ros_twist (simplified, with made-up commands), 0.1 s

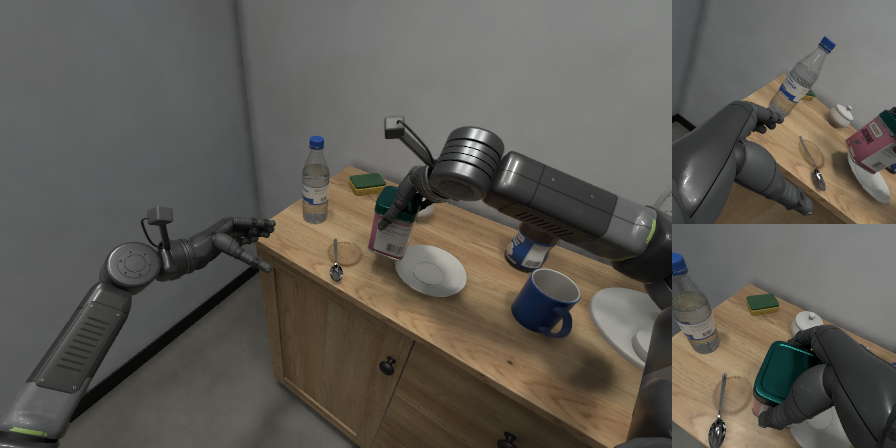R 504 -384 154, 34 26 -91, 61 -79 0, 75, tips 15 -2 125, 21 88 125, 4 88 125, -13 89 122, -28 85 110. L 577 -158 85, -35 -87 -34, -93 37 0, 96, tips 15 12 123, 21 -106 124, 4 -106 125, -13 -107 122, -28 -104 102. Camera 140 -45 500, 67 -40 -63, -47 -88 6

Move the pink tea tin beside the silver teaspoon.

right_twist: {linear: {x: 0.045, y: 0.216, z: -0.023}, angular: {x: 0.02, y: 0.00, z: 0.77}}
right_gripper: {position: 0.060}
right_thumb: {thumb_x: 0.000, thumb_y: 0.000, thumb_z: 0.000}
right_index: {index_x: 0.000, index_y: 0.000, index_z: 0.000}
right_middle: {middle_x: 0.000, middle_y: 0.000, middle_z: 0.000}
right_ring: {ring_x: 0.000, ring_y: 0.000, ring_z: 0.000}
right_little: {little_x: 0.000, little_y: 0.000, little_z: 0.000}
left_twist: {linear: {x: -0.019, y: -0.064, z: -0.002}, angular: {x: 0.00, y: 0.00, z: 0.00}}
left_gripper: {position: 0.096}
left_thumb: {thumb_x: 0.000, thumb_y: 0.000, thumb_z: 0.000}
left_index: {index_x: 0.000, index_y: 0.000, index_z: 0.000}
left_middle: {middle_x: 0.000, middle_y: 0.000, middle_z: 0.000}
left_ring: {ring_x: 0.000, ring_y: 0.000, ring_z: 0.000}
left_little: {little_x: 0.000, little_y: 0.000, little_z: 0.000}
